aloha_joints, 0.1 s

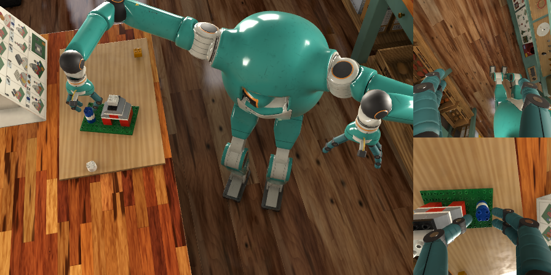R joints -44 91 78 98 98 -97 81, 337 -587 904, -3 -5 -100, 20 -98 5, 35, tips 0 -26 146, 12 25 147, -12 25 146. L joints 105 95 -33 121 -58 115 -27, 371 296 1032, 1 0 -100, 0 -100 0, 126, tips 0 75 145, 12 -74 147, -12 -74 147. Torso joints 348. Base. Camera 1152 112 2158, -53 -17 -83, -29 96 -1
[1.831, 1.650, -0.570, 2.108, -1.017, 2.011, -0.472, 1.00, 0.000, 0.075, 0.145, 0.012, -0.074, 0.147, -0.012, -0.074, 0.147, -0.768, 1.593, 1.365, 1.718, 1.711, -1.692, 1.409, 0.27, 0.000, -0.026, 0.146, 0.012, 0.025, 0.147, -0.012, 0.025, 0.146, 0.348, 0.000, 0.000, 0.000]

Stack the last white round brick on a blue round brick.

[1.830, 1.650, -0.571, 2.107, -1.018, 2.010, -0.473, 1.00, 0.000, 0.075, 0.145, 0.012, -0.074, 0.147, -0.012, -0.074, 0.147, -0.741, 1.684, 1.366, 1.661, 1.733, -1.702, 1.353, 0.34, 0.000, -0.030, 0.146, 0.012, 0.029, 0.147, -0.012, 0.029, 0.146, 0.348, 0.000, 0.000, 0.000]
